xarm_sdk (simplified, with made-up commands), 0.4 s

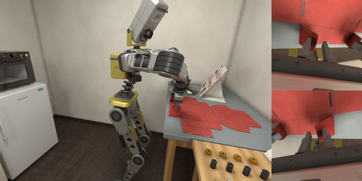R 335 -90 68, -1 34 -94, 1 -94 -34, 30. L 332 77 68, 0 -34 -94, 2 -94 34, 30. Base. Camera 279 -882 418, -25 91 -32, 96 27 2
right.set_servo_cartesian([334.6, -89.6, 68.2, -160.1, 0.5, 0.5])
right.set_gripper_position(231)
left.set_servo_cartesian([332.3, 77.0, 68.2, 160.1, 0.2, 0.9])
left.set_gripper_position(232)
base.move(0.0, 0.0, 0.0)

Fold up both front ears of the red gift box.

right.set_servo_cartesian([334.5, -65.8, 40.1, -155.4, -0.2, 0.6])
right.set_gripper_position(202)
left.set_servo_cartesian([332.5, 53.2, 40.5, 155.7, 0.0, 0.8])
left.set_gripper_position(202)
